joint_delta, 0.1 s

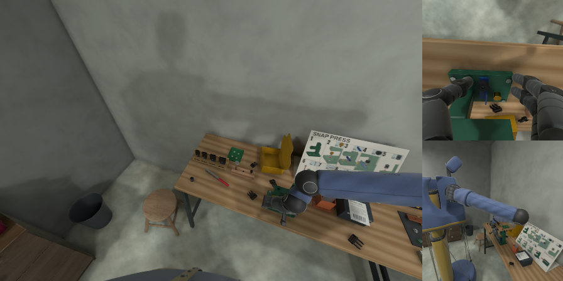R joints 74 51 -114 128 -59 -49 78, 548 -250 45, 34 -3 -94, 16 99 3, 80, tips 0 -52 177, 15 50 178, -15 50 178. Torso joints 864. Base. Camera 136 9 882, 70 15 -70, 20 -98 -1

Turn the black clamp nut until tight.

R501498505491502507493501t500500500i500500500m500500500
